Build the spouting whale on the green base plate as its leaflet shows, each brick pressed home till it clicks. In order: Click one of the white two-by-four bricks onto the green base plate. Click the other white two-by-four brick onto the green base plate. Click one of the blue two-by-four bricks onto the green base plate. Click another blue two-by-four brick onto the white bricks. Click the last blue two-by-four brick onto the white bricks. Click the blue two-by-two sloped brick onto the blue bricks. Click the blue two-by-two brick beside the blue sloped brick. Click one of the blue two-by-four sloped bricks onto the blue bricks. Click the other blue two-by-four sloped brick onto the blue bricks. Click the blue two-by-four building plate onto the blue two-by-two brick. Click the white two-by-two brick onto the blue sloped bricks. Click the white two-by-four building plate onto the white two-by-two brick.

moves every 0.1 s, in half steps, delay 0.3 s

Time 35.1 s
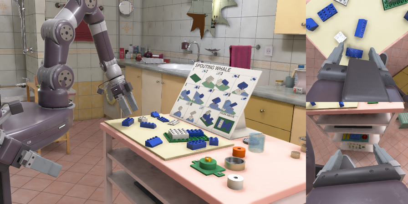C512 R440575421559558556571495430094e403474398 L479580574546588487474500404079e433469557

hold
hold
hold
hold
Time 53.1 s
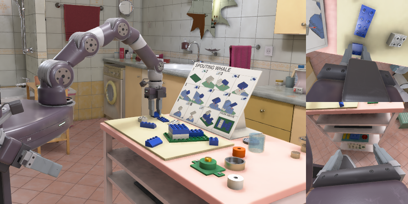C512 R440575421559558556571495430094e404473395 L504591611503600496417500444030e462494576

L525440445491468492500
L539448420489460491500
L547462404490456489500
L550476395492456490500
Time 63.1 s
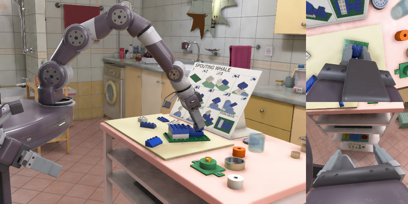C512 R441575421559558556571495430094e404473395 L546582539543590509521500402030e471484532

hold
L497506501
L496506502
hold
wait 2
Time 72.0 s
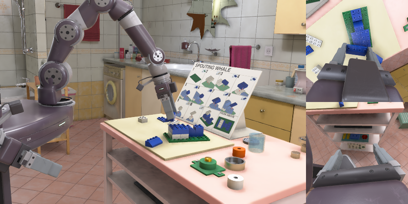C512 R440575421559558556571495430094e404473395 L519574539531595494482500402062e455470536

L508508488498476499500
L503508495498484499500
L501506498
hold
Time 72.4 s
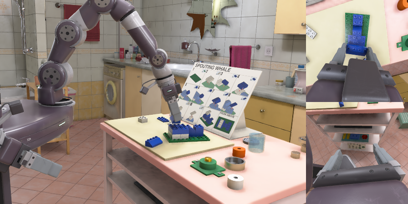C512 R440575421559558556571495430094e404473395 L522574534531595503510500401062e457471531

hold
hold
L494504506499498502500
L492508509
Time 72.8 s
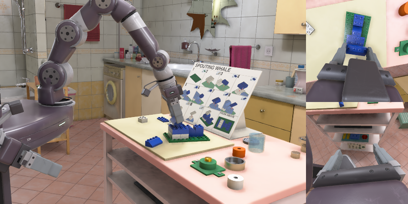C512 R440575421559558556571495430094e404473395 L523575533531595506520499402062e458472530

L493512507499500502500
L495514504499500502500
L499514502
L499510502
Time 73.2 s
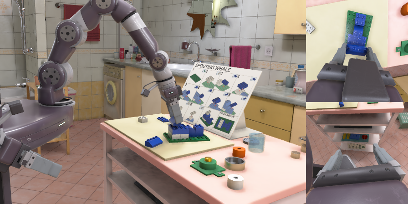C512 R440575421559558556571495430094e404473395 L522576534530595506521499402062e458472531

L499508502
L498508499
L500506500
L500504500
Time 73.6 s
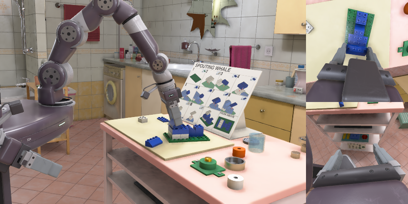C512 R441575421559558556571495430094e404473395 L522578534530595505521499402062e459473531

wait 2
L500512500
L500520500
L500526500
L503532499
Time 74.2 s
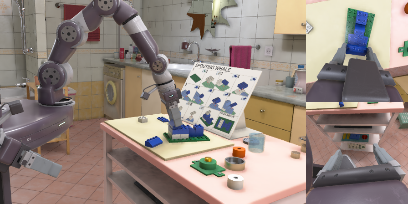C512 R440575421559558556571495430094e404473395 L522579534530595505521499402062e460473531

L503532499
L503536499
hold
L504538500
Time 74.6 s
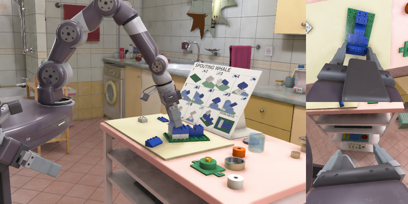C512 R440575421559558556571495430094e404473395 L522580534530595506521499402062e461474531

hold
hold
L500522500
L500508500500498500510
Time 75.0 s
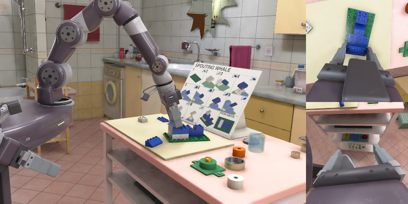C512 R440575421559558556571495430094e404473395 L522580534530595506521499402062e461474531

L498506499
L500504500
hold
hold
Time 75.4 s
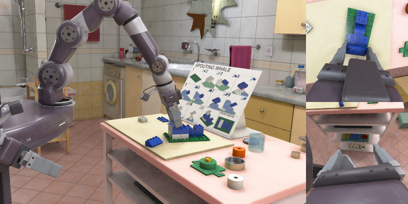C512 R440575421559558556571495430094e404474395 L522580534530595506521499402062e460474531

hold
hold
hold
L498500499
L498484499500502500500
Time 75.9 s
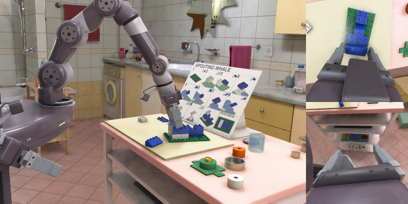C512 R441575421559558556571495430094e404473395 L522580534530595506522499402072e460474531

L498468499500506500500
L493464493501516498500
L484474485501526498507
L476488475501532498500
L469502466501536498500
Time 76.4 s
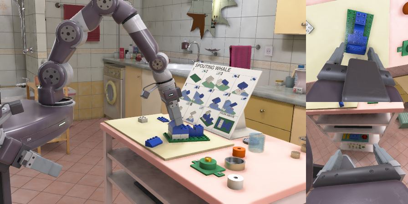C512 R441575421559558556571495430094e404473395 L522578534530595505521499402072e458472531

L466512464499538497500
L465516466498536499500
L465520466500536500500
L465522466501538498500
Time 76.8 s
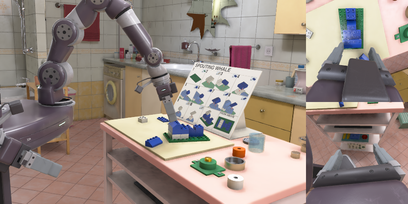C512 R440575421559558556571495430094e404473395 L518573530532595500501500400079e453468530

L467522467499538497500
L467524470498538499500
L472524473498534499500e494514498
L476522478498528499500
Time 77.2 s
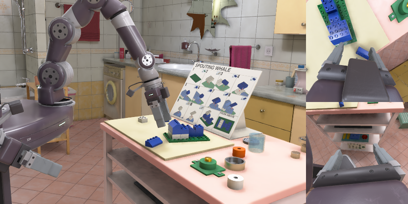C512 R440575421559558556571495430094e404473395 L511576522532594491473500404079e450468529

L484518485498522499500
L491514492500514500500
L497510498500506500500
hold
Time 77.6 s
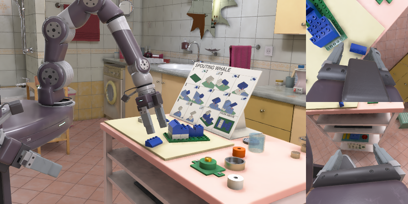C512 R440575421559558556571495430094e404473396 L504581515530593481448499415079e448471529

hold
hold
L498514499500502500500
L498526496
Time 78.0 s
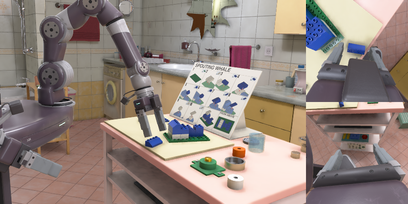C512 R440575421559558556571495430094e404473396 L503583514529593479442499418079e448473529

L499532497
L498530499
L499524502
L499516502
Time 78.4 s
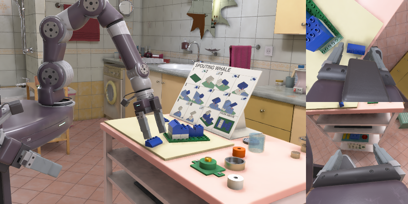C512 R440575421559558556571495430094e404473396 L503586513529593478441499419079e449475529

hold
hold
hold
L500502500500500500473
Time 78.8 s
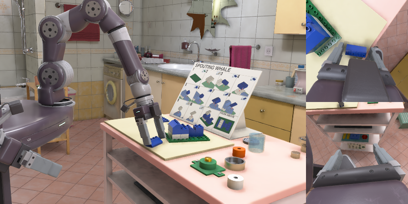C512 R440575421559558556571495430094e404473396 L503591513529593479441499419079e450479528

hold
hold
hold
hold
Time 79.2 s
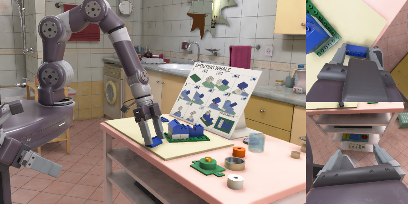C512 R440575421559558556571495430094e404473396 L503591513529593479442499419062e450479528

hold
L499488502500496500500
L501470503500490500500
L504456505500482500500
L508446505500474500500
L516440512499470502500
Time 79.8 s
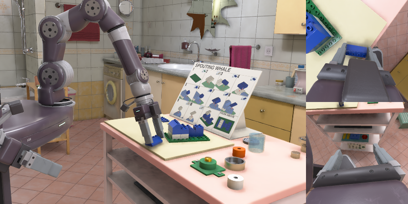C512 R440575421559558556571495430094e404473396 L503589514529593479443500418062e450478528

L525440521499466502500
L537448528500464500500
L546460536500464500500
L555476544500464500500
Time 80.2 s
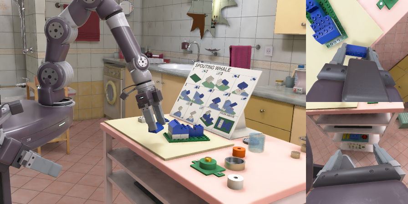C512 R440575421559558556571495430094e404473395 L505576516532594485460499408062e448468528

L559492549500464500500
L560502550501464498500
L557508548501464498500
L550512544501466498500
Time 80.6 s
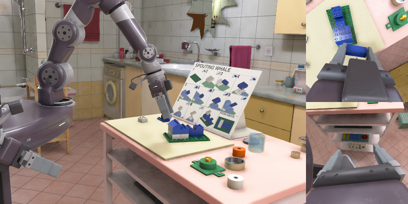C512 R440575421559558556571495430094e404473395 L514569522534594493483499402062e449465529

L543514537500472500500
L529516525500480500500
L515516514499488497500
L506510506499494497500
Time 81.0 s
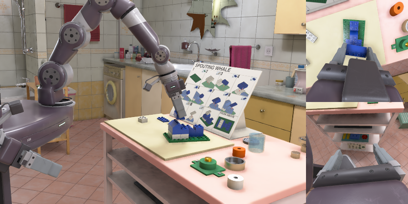C512 R440575421559558556571495430094e404473395 L526570532534594502509499400062e457469531

hold
hold
hold
L496512500502498501500
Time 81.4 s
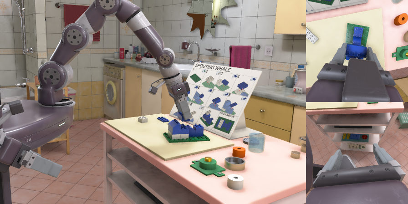C512 R441575421559558556571495430094e404473396 L531572536534594506519499402062e461472532

L496522500
L497524498
L494522498
L494518498
L497512501
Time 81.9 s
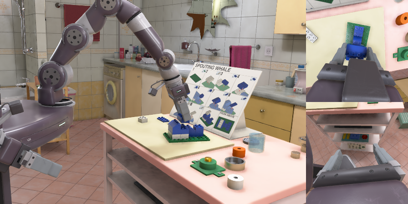C512 R440575421559558556571495430094e404473396 L530574536534594507520500402062e462473531

L498510499
L500508500
L499506502
hold
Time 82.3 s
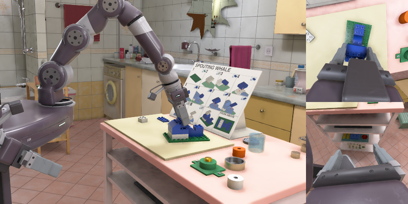C512 R440575421559558556571495430094e404473396 L530578536534594507521500402062e463474531

L499506502499500502500
hold
hold
hold
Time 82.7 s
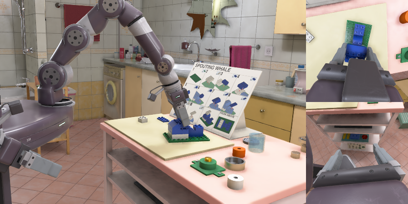C512 R440575421559558556571495430094e404473395 L530579536534594507520500402062e464475531

hold
hold
L500506504
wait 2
L499512502
L500520500
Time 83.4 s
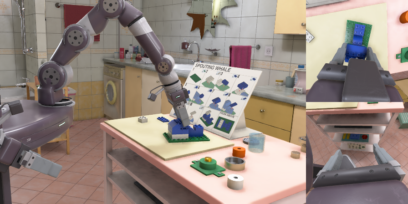C512 R440575421559558556571495430094e404473395 L530579536534594507520500402062e464475532

L502526501
L502532501
L503532502498500503500
L503536502498500503500
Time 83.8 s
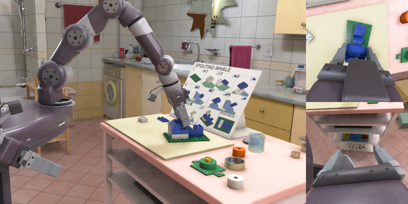C512 R440575421559558556571495430094e404473395 L530579536534594507521500402062e464475531

L503538502
hold
hold
L502522501499500502500
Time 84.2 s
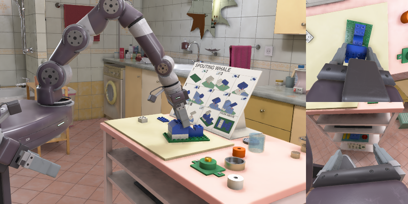C512 R440575421559558556571495430094e404473395 L530580536534594507521500402062e465476531

L500508500500500500510
L498506499
L500504500
L499498502500500500500
L499496502
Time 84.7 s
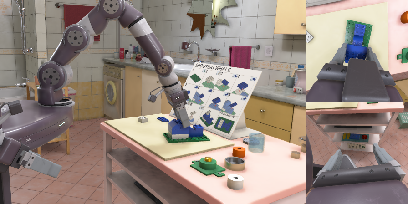C512 R440575421559558556571495430094e404474395 L530580536534594507520500402071e464475531

L499482502
L498460503500498500500
L495436516501494498500
L490426534501492498500
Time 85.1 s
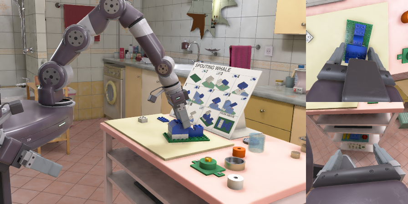C512 R440575421559558556571495430094e404473396 L530580536534594507521500402072e464475531

L482450569501490498500
L474482600501488498500
L472510615501488498500
L470526618501488498500
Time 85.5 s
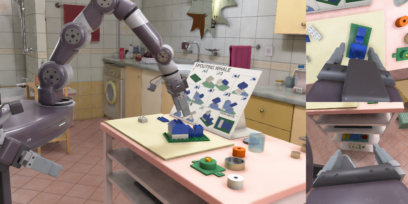C512 R440575421559558556571496430094e404473396 L529568539534594509524500403072e457470533

L468532617501486498500
L468534617502486497500
L469536616502488497500
L469538613502488497500
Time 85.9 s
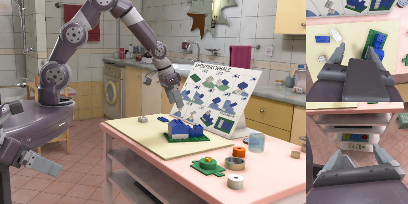C512 R440575421559558556571495430094e404473396 L523567561535593511532500405072e454469542

L471544598503488499500
L477548578503490499500
L485544550503492499500
L491538525
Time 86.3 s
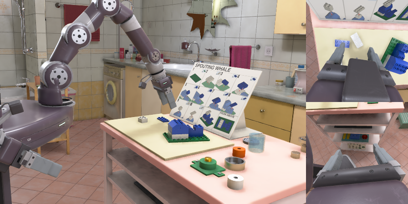C512 R440575421559558556571495430094e404473395 L518573582536592514539499408072e455472554

L495522508501498498500
L496510502
hold
hold
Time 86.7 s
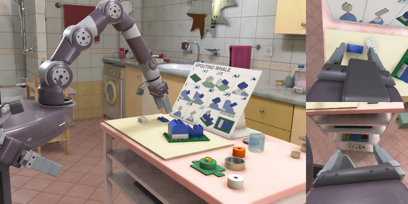C512 R440575421559558556571495430094e404473396 L514582596535592517545499411072e457478562

L500516500503500499500
L498530499
L498536499
L500532500
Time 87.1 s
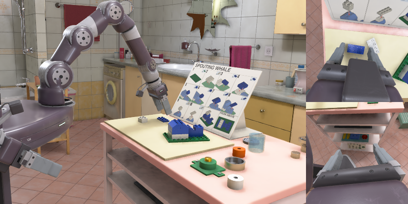C512 R440575421559558556571495430094e404473396 L514584597536592518546499411072e457479562

L500524500
L498516499
L498508499
hold
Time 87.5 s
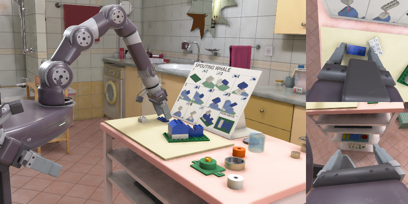C512 R440575421559558556571495430094e404473396 L514590597536591519546500411072e460483564

hold
L500504500500500500481
hold
hold
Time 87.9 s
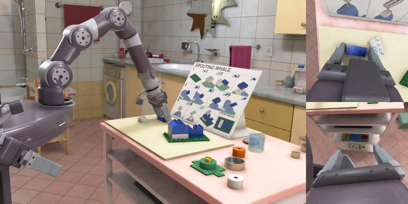C512 R440575421559558556571495430094e404473396 L514592597536591519546500411072e460484564

hold
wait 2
L504484493500502500500
L511466483500504500500
L523458456500508500500
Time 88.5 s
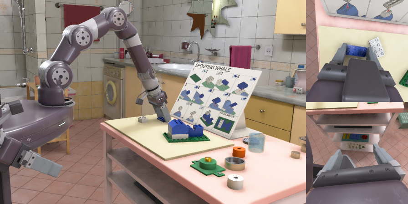C512 R440575421559558556571495430094e404473395 L514592597536591518546500411062e460484564

L539458428500510500500
L551460405500512500500
L559466393500514500500
L562470388500514500500
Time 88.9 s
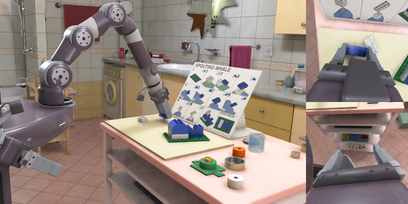C512 R440575421559558556571495430094e404473396 L516586592537591517543500410062e460480560

L563474386500514500500
L560478387498514499500
L559482388498514499500
L553486398498512499500
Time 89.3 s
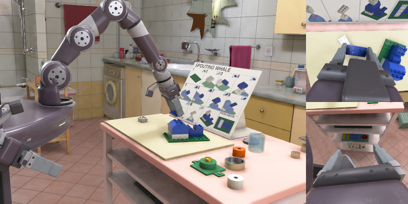C512 R440575421559558556571495430094e404473396 L526579574538591515535501406062e462476548

L546492413498512499500
L532500438498508499500
L520508461498506499500
L510506480
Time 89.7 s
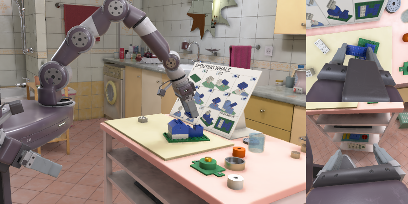C512 R441575421559558556571495430094e404473396 L540574549539591512525502403062e466477537

hold
hold
L499502502
L499504502
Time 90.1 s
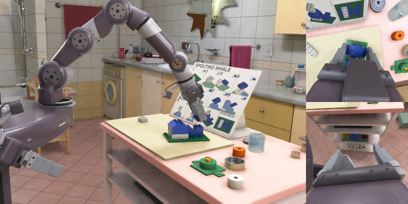C512 R441575421559558556571495430094e404473396 L545574539540591510521501402062e469479532

L498510499
L498516499
L498520499
L499522502
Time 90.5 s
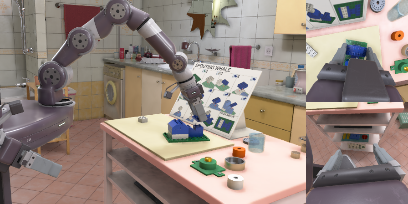C512 R441575421559558556571495430094e404473396 L546575539540591509521501402062e469480532

L497518501
L497512501
L498510499
L500510500
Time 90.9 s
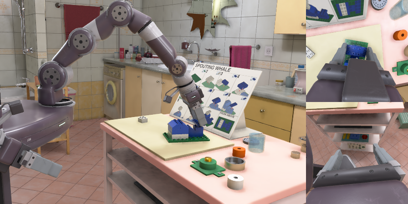C512 R441575421559558556571495430094e404473396 L545579539540591509521501402062e471481532

hold
L499506502
hold
hold
L501506503
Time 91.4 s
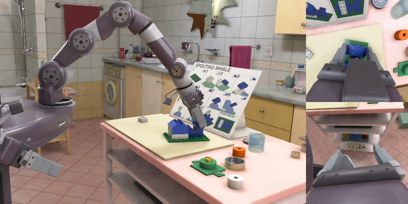C512 R440575421559558556571495430094e404473395 L545580539540591509521501402062e472482532

L500506504
hold
hold
L501512503
L502520501
